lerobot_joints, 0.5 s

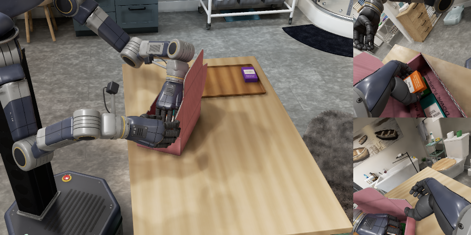R joints 40 37 -21 93 65 -74 34, 582 -208 1060, 20 88 -42, 97 -22 0, 39, tips 15 20 124, 21 74 126, 4 74 125, -13 75 122, -28 77 109. L joints 1 55 -35 65 61 -90 -52, 523 -47 926, 0 1 -100, 3 100 1, 50, tips 15 -12 124, 21 -77 126, 4 -77 125, -12 -78 121, -28 -76 109. Torso joints 574. Base. Camera 871 -1087 1783, -23 76 -61, 96 29 1
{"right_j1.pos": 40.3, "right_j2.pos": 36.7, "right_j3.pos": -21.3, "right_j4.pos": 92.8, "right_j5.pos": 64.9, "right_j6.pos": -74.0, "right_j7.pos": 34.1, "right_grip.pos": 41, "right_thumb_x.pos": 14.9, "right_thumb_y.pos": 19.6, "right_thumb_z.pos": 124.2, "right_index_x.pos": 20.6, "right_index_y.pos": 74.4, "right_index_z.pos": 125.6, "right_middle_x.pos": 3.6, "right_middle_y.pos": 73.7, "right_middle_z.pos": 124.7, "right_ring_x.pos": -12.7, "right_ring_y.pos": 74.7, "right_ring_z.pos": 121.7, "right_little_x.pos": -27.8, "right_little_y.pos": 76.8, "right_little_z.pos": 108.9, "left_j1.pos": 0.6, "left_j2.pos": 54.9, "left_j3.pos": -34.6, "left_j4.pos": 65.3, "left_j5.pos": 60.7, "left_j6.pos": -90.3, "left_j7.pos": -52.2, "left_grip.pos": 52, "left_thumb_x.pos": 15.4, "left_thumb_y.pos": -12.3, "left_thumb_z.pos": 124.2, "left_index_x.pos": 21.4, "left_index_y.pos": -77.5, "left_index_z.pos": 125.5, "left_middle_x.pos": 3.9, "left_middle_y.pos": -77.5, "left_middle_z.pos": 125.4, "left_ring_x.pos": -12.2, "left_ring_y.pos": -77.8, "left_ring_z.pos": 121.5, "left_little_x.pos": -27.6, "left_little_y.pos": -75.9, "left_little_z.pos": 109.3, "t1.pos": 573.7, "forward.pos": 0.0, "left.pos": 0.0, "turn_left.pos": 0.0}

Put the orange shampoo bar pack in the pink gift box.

{"right_j1.pos": 40.3, "right_j2.pos": 36.7, "right_j3.pos": -21.2, "right_j4.pos": 92.8, "right_j5.pos": 64.9, "right_j6.pos": -74.0, "right_j7.pos": 34.0, "right_grip.pos": 41, "right_thumb_x.pos": 15.0, "right_thumb_y.pos": 19.4, "right_thumb_z.pos": 124.2, "right_index_x.pos": 20.6, "right_index_y.pos": 74.2, "right_index_z.pos": 125.4, "right_middle_x.pos": 3.7, "right_middle_y.pos": 73.8, "right_middle_z.pos": 124.7, "right_ring_x.pos": -12.7, "right_ring_y.pos": 74.7, "right_ring_z.pos": 121.7, "right_little_x.pos": -28.5, "right_little_y.pos": 76.4, "right_little_z.pos": 109.3, "left_j1.pos": 1.0, "left_j2.pos": 51.8, "left_j3.pos": -35.1, "left_j4.pos": 64.3, "left_j5.pos": 59.5, "left_j6.pos": -87.3, "left_j7.pos": -55.3, "left_grip.pos": 37, "left_thumb_x.pos": 14.9, "left_thumb_y.pos": -24.4, "left_thumb_z.pos": 122.7, "left_index_x.pos": 21.3, "left_index_y.pos": -71.8, "left_index_z.pos": 124.7, "left_middle_x.pos": 4.1, "left_middle_y.pos": -73.6, "left_middle_z.pos": 124.5, "left_ring_x.pos": -12.0, "left_ring_y.pos": -77.1, "left_ring_z.pos": 121.3, "left_little_x.pos": -27.6, "left_little_y.pos": -75.2, "left_little_z.pos": 109.3, "t1.pos": 573.7, "forward.pos": -0.2, "left.pos": 0.0, "turn_left.pos": 0.0}
